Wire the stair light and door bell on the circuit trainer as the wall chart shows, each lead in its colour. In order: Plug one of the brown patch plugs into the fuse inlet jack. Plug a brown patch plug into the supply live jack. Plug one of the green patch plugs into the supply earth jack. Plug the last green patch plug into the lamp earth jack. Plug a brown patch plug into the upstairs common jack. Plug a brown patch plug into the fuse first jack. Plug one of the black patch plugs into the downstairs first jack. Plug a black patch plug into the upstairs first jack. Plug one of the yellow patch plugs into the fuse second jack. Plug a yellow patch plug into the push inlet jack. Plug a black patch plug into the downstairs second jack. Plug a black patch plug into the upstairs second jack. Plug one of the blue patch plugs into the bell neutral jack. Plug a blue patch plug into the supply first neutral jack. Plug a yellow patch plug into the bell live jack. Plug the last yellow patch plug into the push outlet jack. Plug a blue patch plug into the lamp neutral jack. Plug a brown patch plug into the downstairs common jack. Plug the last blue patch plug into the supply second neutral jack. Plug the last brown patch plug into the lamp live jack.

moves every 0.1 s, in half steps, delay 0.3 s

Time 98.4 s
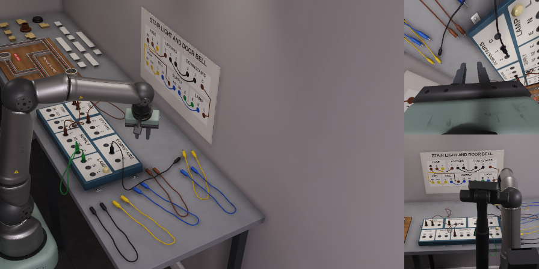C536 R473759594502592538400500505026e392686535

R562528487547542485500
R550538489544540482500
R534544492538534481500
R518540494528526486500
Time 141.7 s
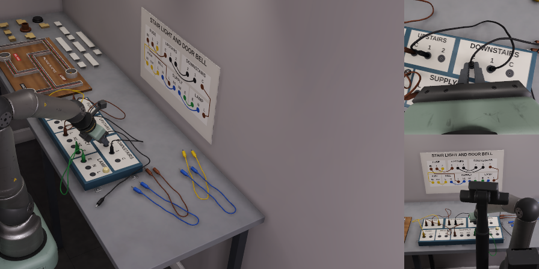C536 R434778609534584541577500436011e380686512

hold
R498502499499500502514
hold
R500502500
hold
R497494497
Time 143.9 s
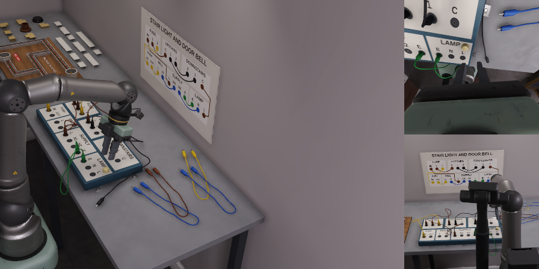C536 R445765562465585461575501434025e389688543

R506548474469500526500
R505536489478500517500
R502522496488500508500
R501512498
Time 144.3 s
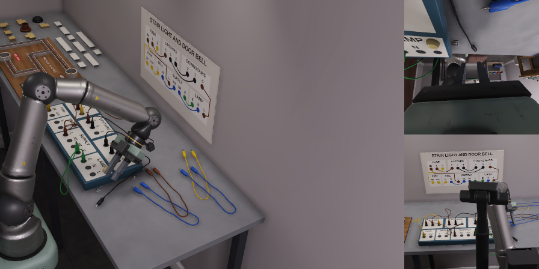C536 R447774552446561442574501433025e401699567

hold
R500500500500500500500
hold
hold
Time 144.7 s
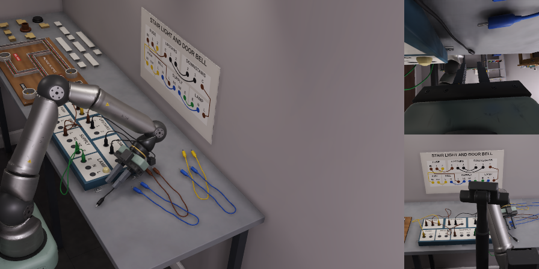C536 R448778551443553438574500433025e404703571

R494506493500496500500
R486512486500490500500
R476522475500484500500
R468530467500478500500
R473536471500482500500
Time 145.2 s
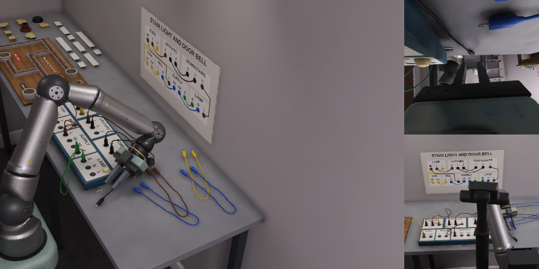C536 R446779549445553436576500435025e403702570

R484536482501488498500
R492524492
R496512498
hold
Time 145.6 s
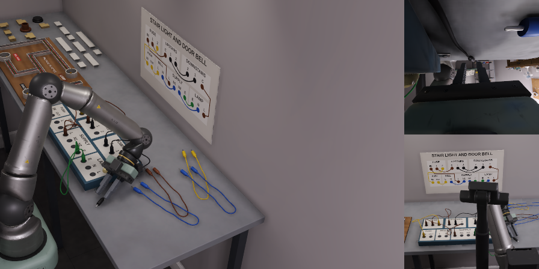C536 R441788543454553429584500446025e399699568

hold
R500500500500500500475
hold
hold
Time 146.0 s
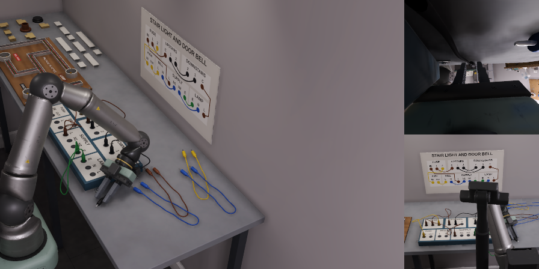C536 R441789543454554429584500446025e399700568

hold
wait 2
R500486500503502499500
R500468500506504496500
R499450502512510492500e476470453
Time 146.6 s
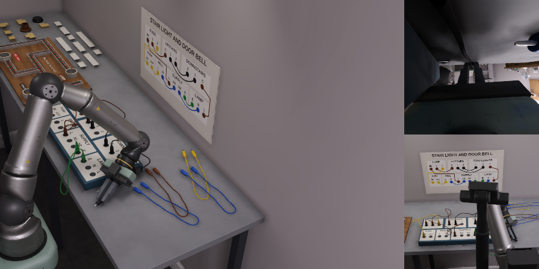C536 R441789543454554429584500446012e399700568

R497436507516514487500
R495424511520518482500
R496418516523520481500
R494416526524522480500
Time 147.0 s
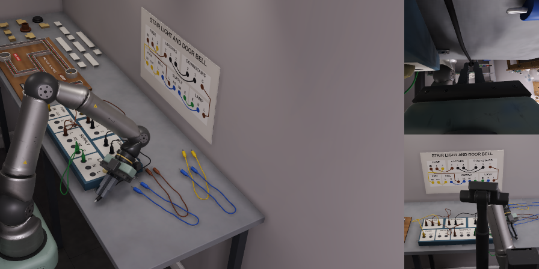C536 R440780544453561436581500441012e394693558

R489416537525524478500
R485418550525524476500
R485426563523524475500
R483440577522524474500
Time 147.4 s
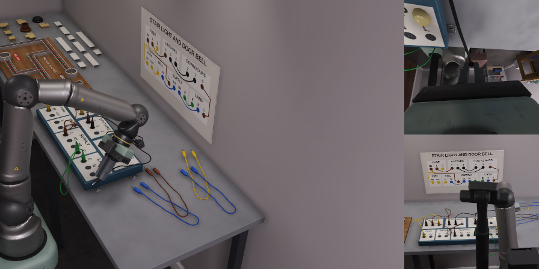C536 R439760550457580458569499428012e387686534

R480454589521524472500
R480470596519524469500
R480482596519524471500
R480494594517522470500
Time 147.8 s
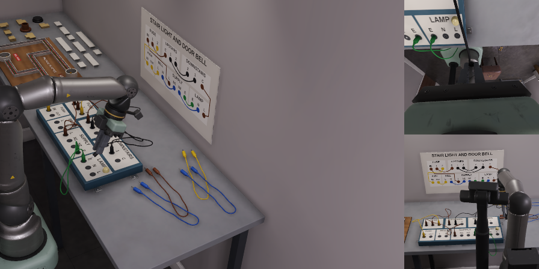C536 R436747564467592477557500418012e384685520

R481500592514522471500
R481504587514520471500
R483508586512520470500
R482512584510520472500
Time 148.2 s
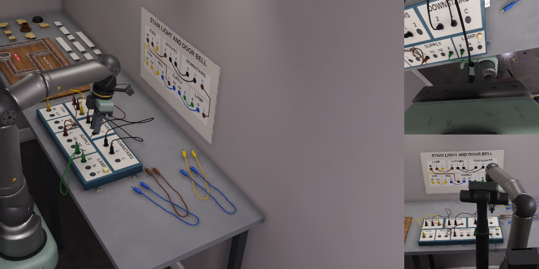C536 R430743587489599495539500408012e383685517

R484518584510520472500
R484526580508520471500
R485534576506520470500
R488546571506520470500
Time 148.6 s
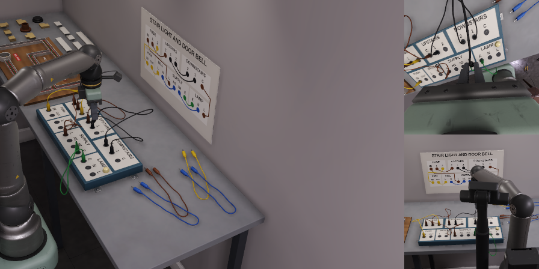C536 R427746606511599503525500403012e382685522

R487556562506520470500
R491568548504520469500
R493572536502518470500
R497566523501516477500
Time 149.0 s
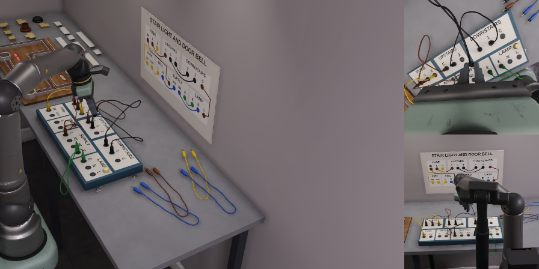C536 R424754620531595503511500401012e380686533

R498554510501512481500e484508539
R499536502501508487500
R499518502
R503508499
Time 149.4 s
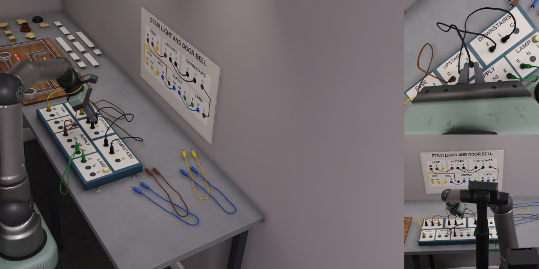C536 R423769627549587499498500400012e377687544

hold
hold
hold
hold
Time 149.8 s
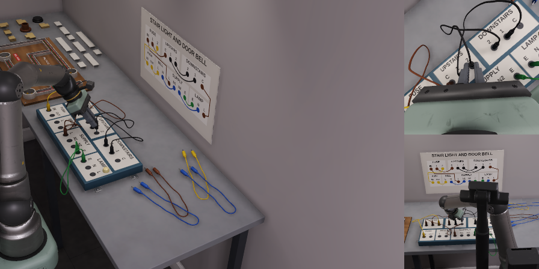C536 R422773627553585498496500400012e377688546

hold
hold
hold
hold
R502504501
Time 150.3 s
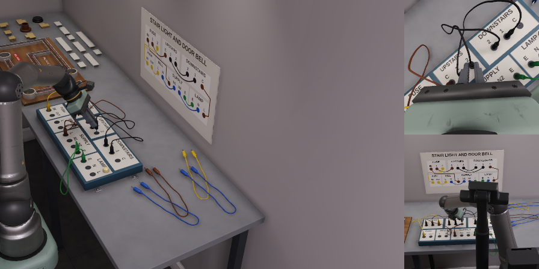C536 R422773627552585498496500400012e377688546

R501510503
R501514503
R500516500
R501516498
R500518500
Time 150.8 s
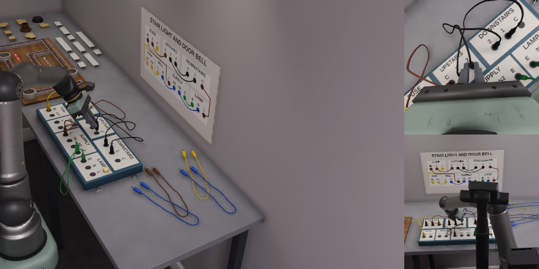C536 R423774627552585498496500400012e377688547

R500524500
R499530502498500499500
R501528503
hold
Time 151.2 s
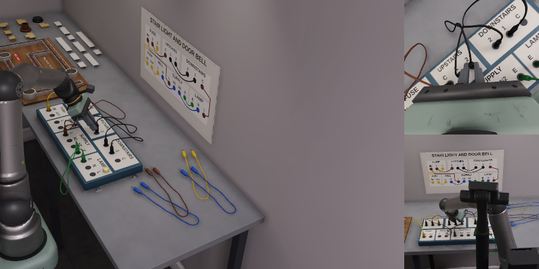C536 R423778627554584498496500400012e376688548

R502512501
R502504501
hold
R502502501501500503500
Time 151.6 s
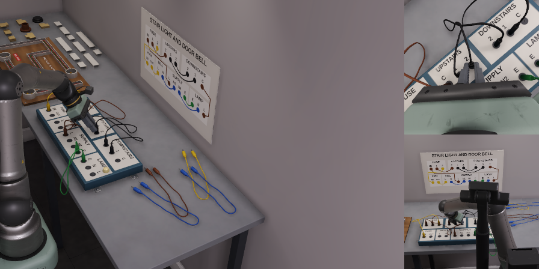C536 R422778627554584497495500400012e376689549

hold
hold
R500500500500500500500
hold
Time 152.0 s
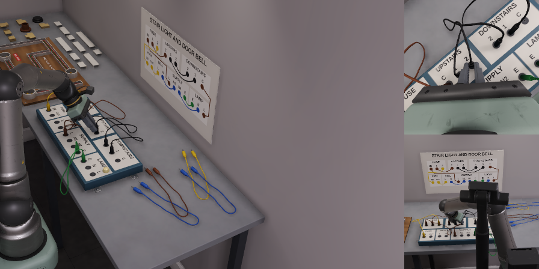C536 R422778627553585498496500400012e376689549

hold
hold
R500500500500500500514
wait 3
R497496501
R491486501
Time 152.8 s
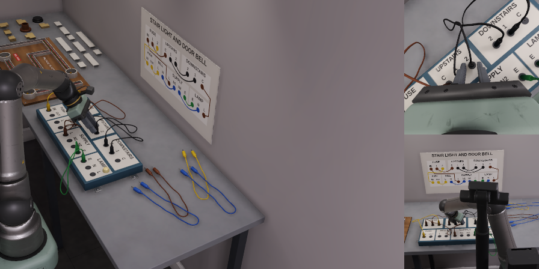C536 R422778627553584498496500400026e376689549

R490468498500502504500
R498444495502506512500
R516428487501510518500
R542430478503514525500
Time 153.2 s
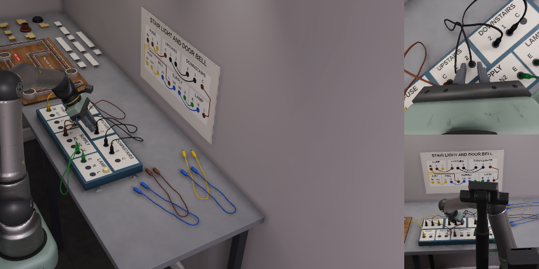C536 R421773627551586497494500400026e376688547

R565440475503516529500
R580454470505518530500
R583466468505518528500
R586474466505518528500
